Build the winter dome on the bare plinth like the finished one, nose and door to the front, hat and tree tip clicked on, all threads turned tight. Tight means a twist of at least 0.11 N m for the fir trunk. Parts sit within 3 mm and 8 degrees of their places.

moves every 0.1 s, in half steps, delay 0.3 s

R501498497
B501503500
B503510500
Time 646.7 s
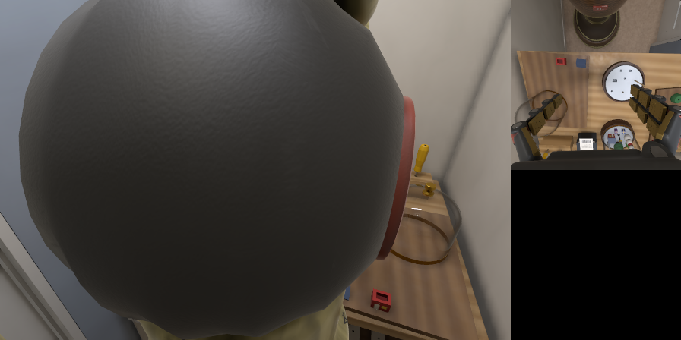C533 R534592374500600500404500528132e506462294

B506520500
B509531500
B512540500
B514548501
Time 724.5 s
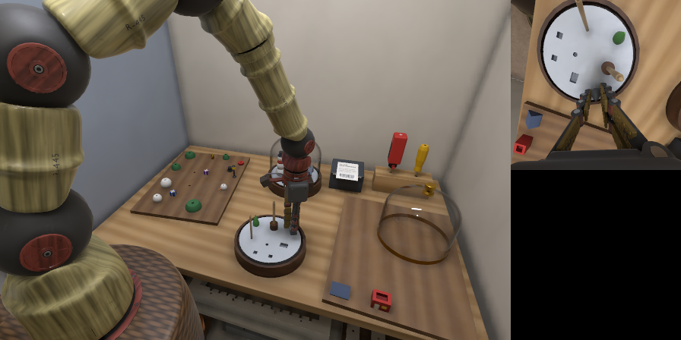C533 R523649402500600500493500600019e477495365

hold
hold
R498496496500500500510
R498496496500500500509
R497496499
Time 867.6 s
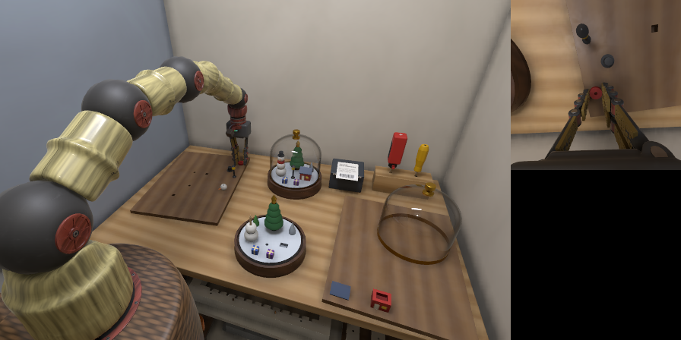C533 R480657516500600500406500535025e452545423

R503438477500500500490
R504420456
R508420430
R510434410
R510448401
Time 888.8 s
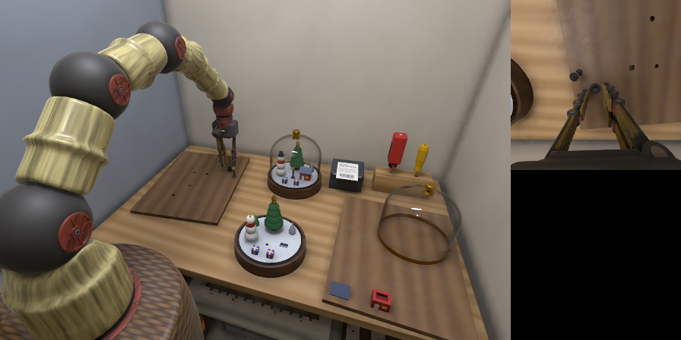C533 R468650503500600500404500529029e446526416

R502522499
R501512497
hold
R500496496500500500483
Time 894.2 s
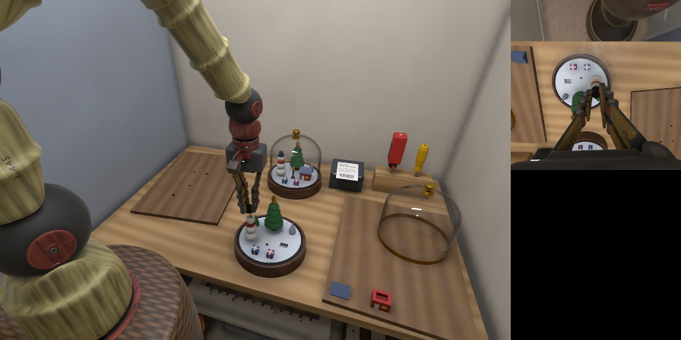C533 R492624398500600500404500529013e448474350

R498506496
hold
hold
R497504499
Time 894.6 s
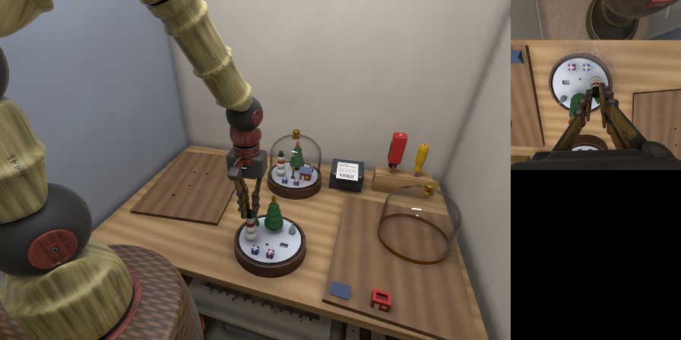C533 R492628398500600500404500529013e450476351

R497512497
R497516497
R496522495
hold
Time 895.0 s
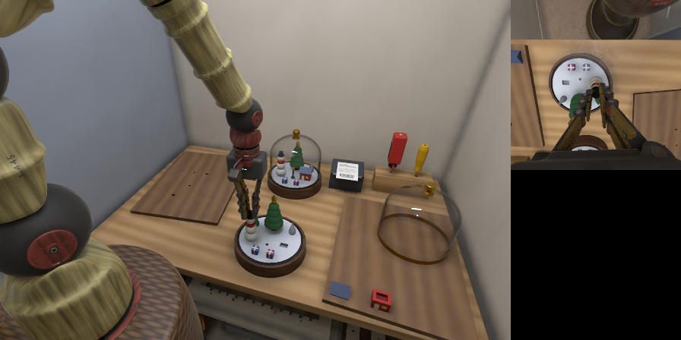C533 R492628398500600500404501529013e450476351

hold
R497516497
R497510497
R497502497
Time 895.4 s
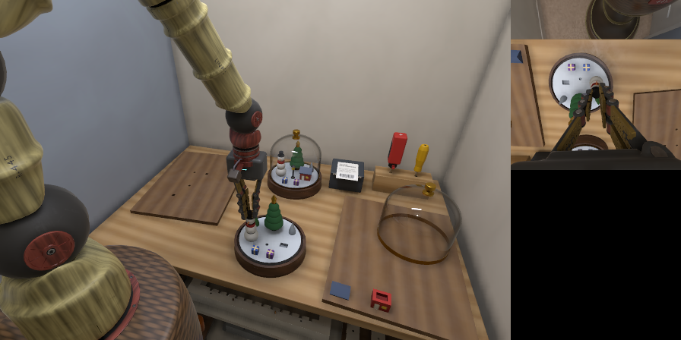C533 R492628398501600500404501529013e450476352

R497496497
hold
R497494497
hold
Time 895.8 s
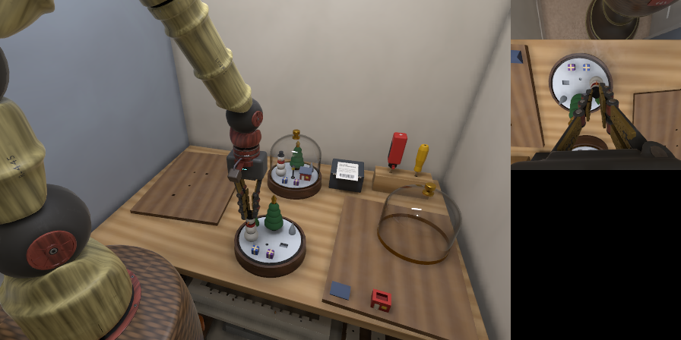C533 R492628398500600500404500529013e450476351

hold
R497494499501500502510
hold
hold
hold
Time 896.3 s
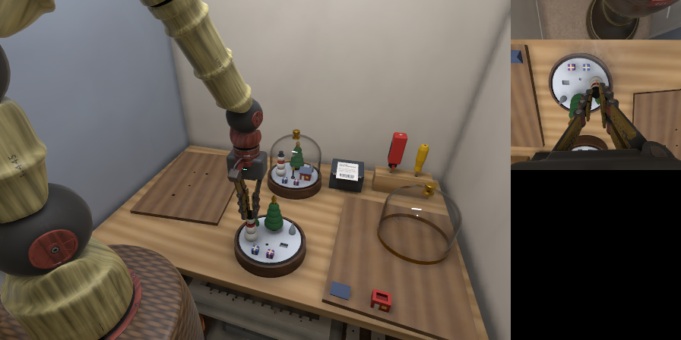C533 R492628398500600500404500529013e450476351

hold
hold
R499498498
hold
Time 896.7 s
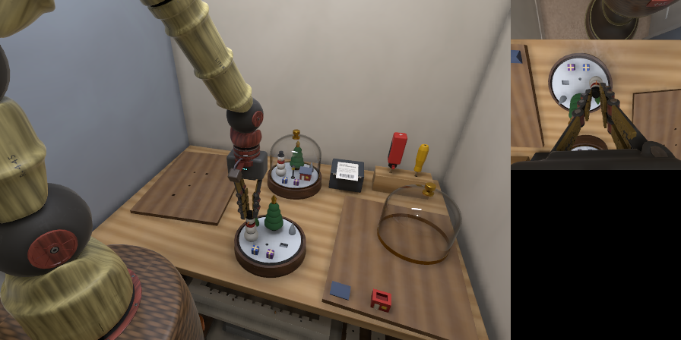C533 R492628398500600500404500529019e450476351

hold
hold
R501482497
R506466493500500500529
R526454479
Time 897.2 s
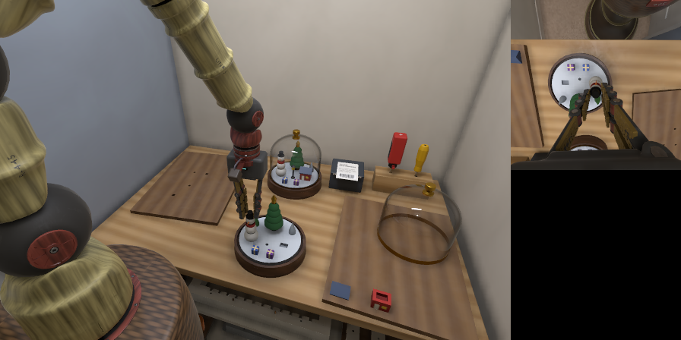C533 R492628398500600500404500529024e450476351

R550456464500502500500
R572474452500504500500
R584494444
R589510440497504499500
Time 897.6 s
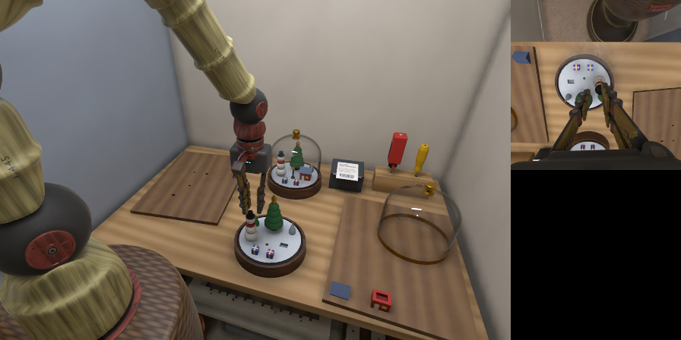C533 R496621395500600500404500529024e448473348

R589514440
R586516439499504498500
R586514439
R586514439499504498500
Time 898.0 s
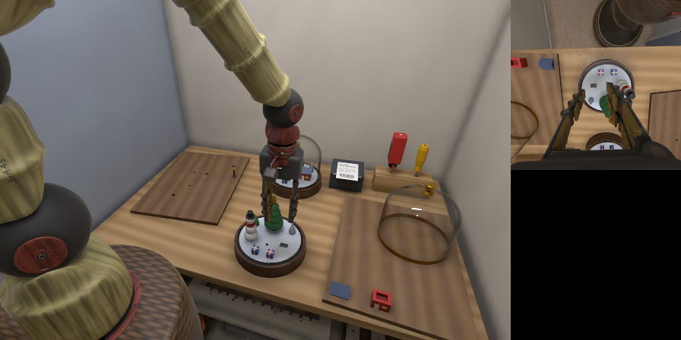C533 R516621382499600500405499532053e458475344

R586514439
R587516441499504498500
R587516441
R585520441498504496500
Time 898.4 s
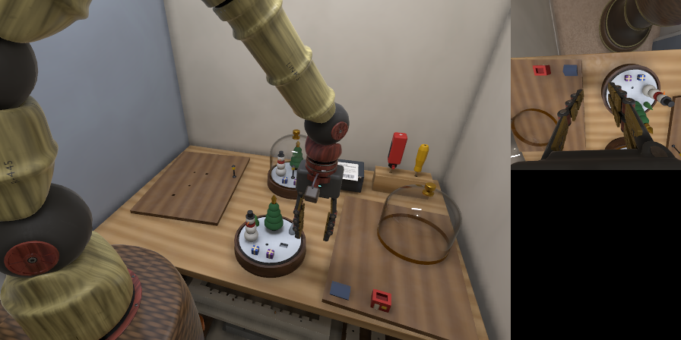C533 R535624369499600501406499535053e470480341

R583524440
R580536444499504498500
R575546448
R560562457
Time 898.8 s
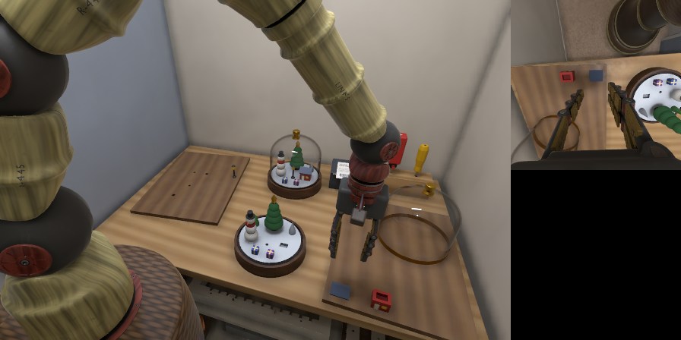C533 R552628359499600501407499537053e480484338

R541570470
R518562485
R502542495
R497518499
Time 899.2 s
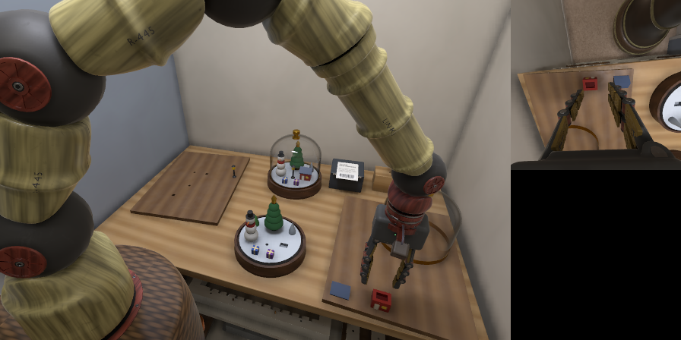C533 R567639349499600501408498538053e494495334

hold
hold
R497498499
hold
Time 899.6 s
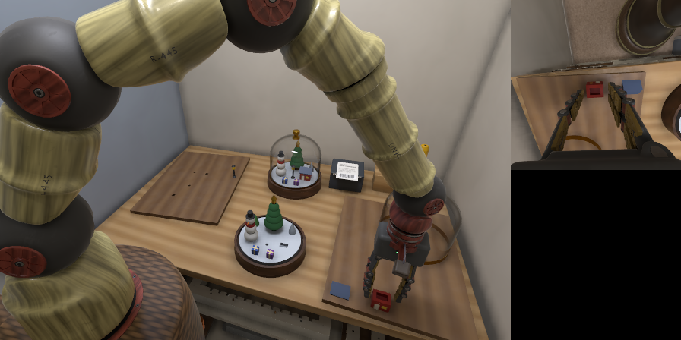C533 R569647348500600500408500538053e499501334

R497498499
hold
hold
R496496500
hold
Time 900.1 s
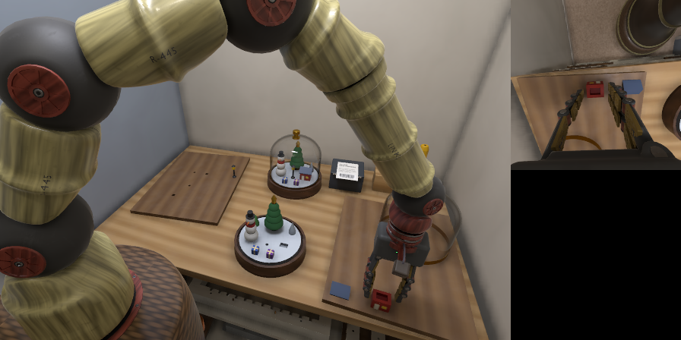C533 R569647348500600500408500538053e499501334

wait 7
R499506498
R499516498
R499526498
R499528498
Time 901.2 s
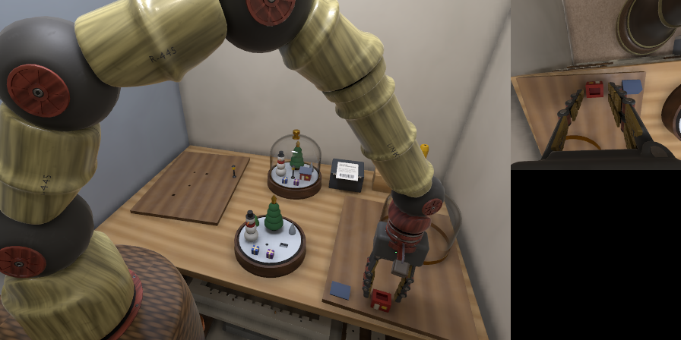C533 R569648348500600500408500538053e499502334

R499524498
R499516498
R497506499
hold
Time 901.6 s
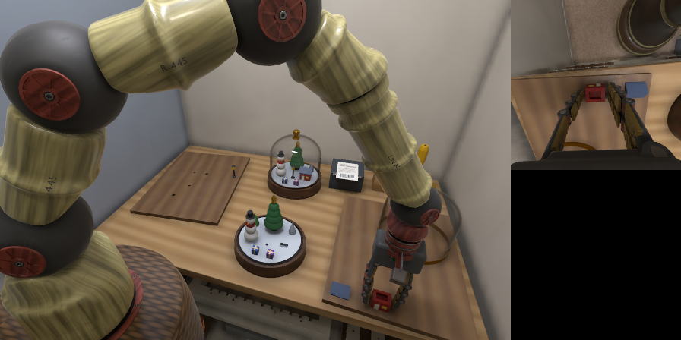C533 R569654348499600500408499538053e502505335

hold
R497496499500500500483
hold
hold
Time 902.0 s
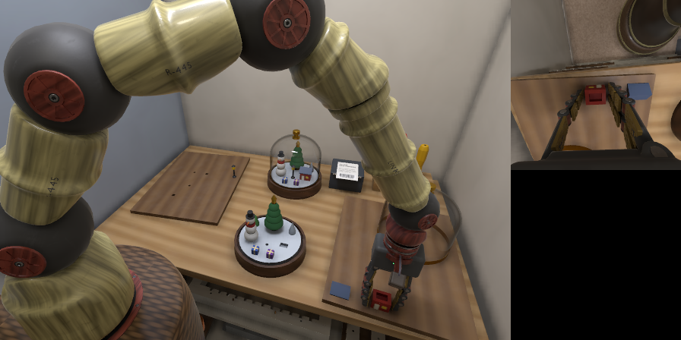C533 R569656348500600500408500538053e503507335

hold
hold
hold
hold
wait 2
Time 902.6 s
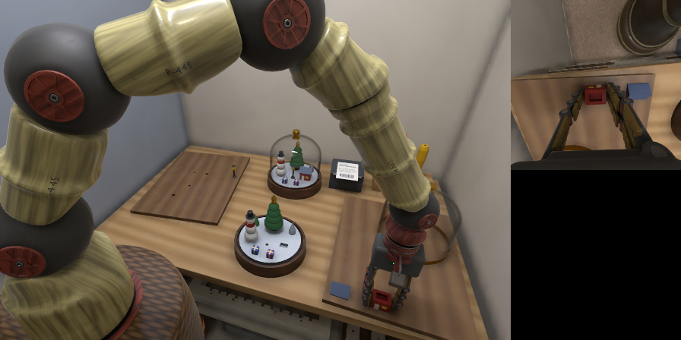C533 R569656348500600500408500538042e503507335

R497498499500500500495
hold
hold
hold
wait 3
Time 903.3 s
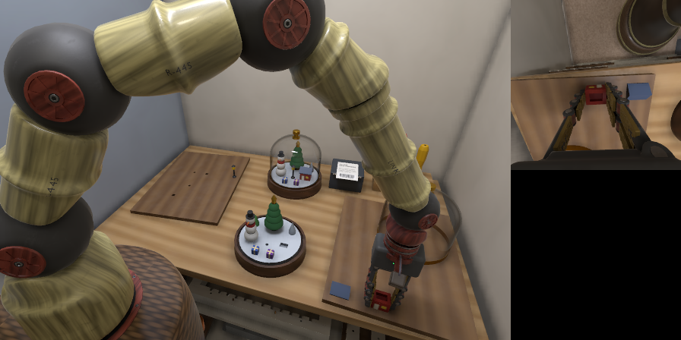C533 R569656348500600500408499538039e503507335

R497480499499500498490
R494462501
R473444519
R449440538500498500500
R429454556
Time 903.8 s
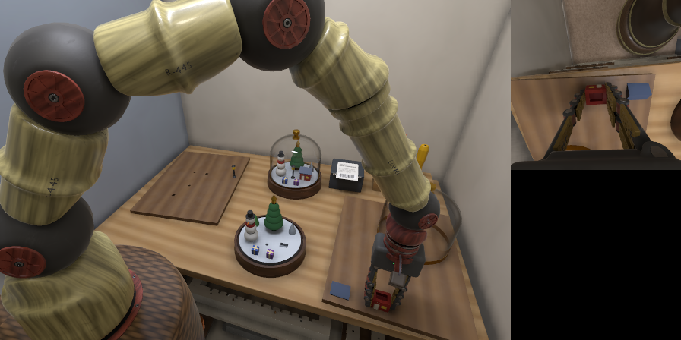C533 R569654348500600500408500538039e501504335

R415472565
R411484569501498502500
R411486569
R411488569501498502500
